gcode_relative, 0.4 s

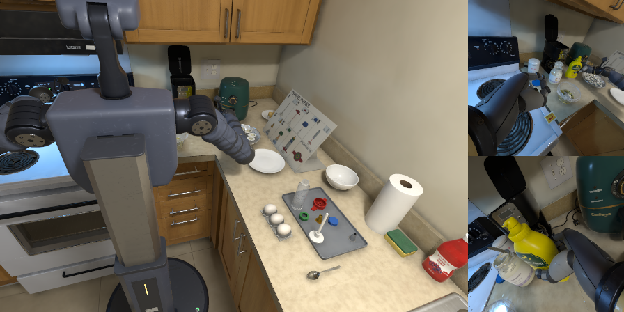R 636 -311 1027, 33 84 -43, 93 -37 0, 45, tips 15 14 124, 20 74 125, 3 74 125, -13 73 121, -28 70 109. L 428 122 1173, -15 -74 -66, -97 25 -6, 0, tips 33 -79 95, 29 -110 122, 5 -40 64, -10 -37 59, -22 -38 55. Base. Camera -630 -115 1719, 75 -26 -61, -26 -96 9

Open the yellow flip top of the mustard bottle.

T1 G91 G1 X-60.2 Y58.1 Z43.2 A-0.2 B-0.4 C3.0 S29.9
T2 G91 G1 X-12.6 Y-90.8 Z14.0 A-10.2 B4.3 C-1.0 S0.0
